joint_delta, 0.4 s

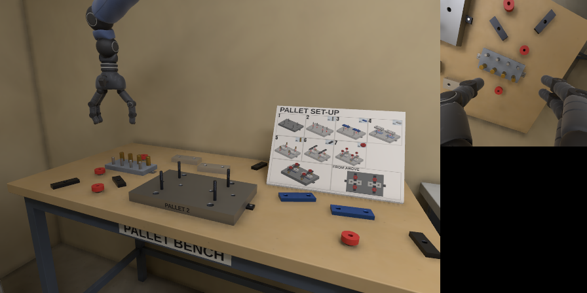R joints 106 16 -123 93 -61 14 74, 804 -27 1065, 0 0 -100, -4 100 0, 114, tips 0 -72 177, 15 64 178, -15 64 178. Torso joints 872. Base. Camera -187 -543 1239, 96 10 -26, 10 -99 1

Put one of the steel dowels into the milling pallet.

R477484490480517487500471t500513500i500481500m500481500 T499 B500500500
